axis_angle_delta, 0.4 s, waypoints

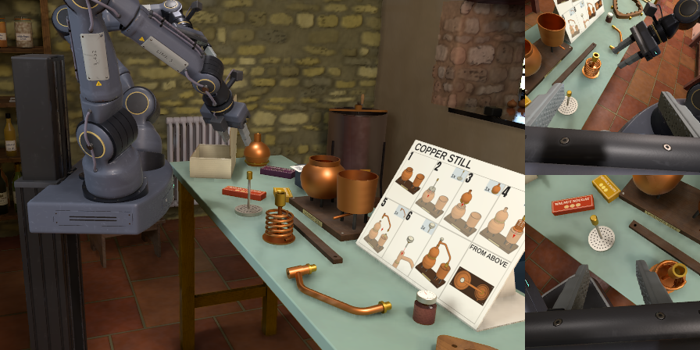R 360 -79 260, 29 56 -77, 87 -49 -3, 54. L 244 166 451, 45 -72 -53, -73 -64 25, 110. Base. Camera 380 -1440 546, 4 96 -27, 100 -3 3

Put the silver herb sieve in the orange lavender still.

right position: 3.7 13.0 -8.9; rotation: -0.48 0.08 0.87 26.8
left position: 0.1 0.1 0.0; rotation: -0.47 0.52 -0.71 0.1
